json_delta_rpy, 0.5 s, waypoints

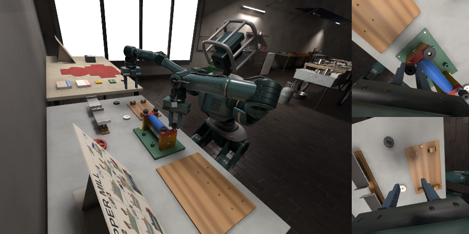R 427 -380 160, 0 -1 -100, -100 1 0, 55. L 399 77 130, -1 -1 -100, 55 -83 0, 27. Base. Camera 790 593 522, -53 -70 -48, -82 56 11

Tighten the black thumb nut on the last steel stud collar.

{"right": {"position": {"x": -0.4, "y": 0.1, "z": -0.2}}, "left": {"position": {"x": -0.6, "y": 0.1, "z": -0.2}, "rotation": {"roll": -0.1, "pitch": -1.0, "yaw": -68.5}, "grip": 0.19}}
